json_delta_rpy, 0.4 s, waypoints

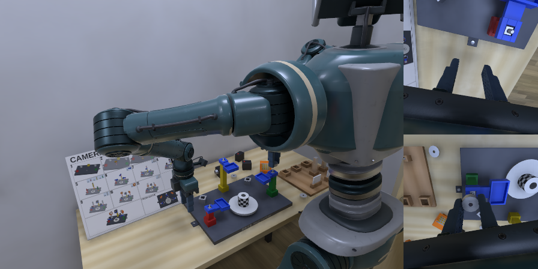R 297 -50 168, 0 -3 -100, -22 97 -3, 25. L 340 308 102, 0 0 -100, -100 1 0, 40. Base. Camera -294 572 662, 81 -43 -40, -49 -87 -6

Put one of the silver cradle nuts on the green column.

{"right": {"position": {"x": -0.1, "y": 2.6, "z": -6.8}, "rotation": {"roll": 0.1, "pitch": 0.0, "yaw": 2.2}, "grip": 0.00}, "left": {"position": {"x": -0.1, "y": -0.4, "z": 0.1}}, "base": {"forward": -0.1, "left": 0.0, "turn_left": 0.0}}
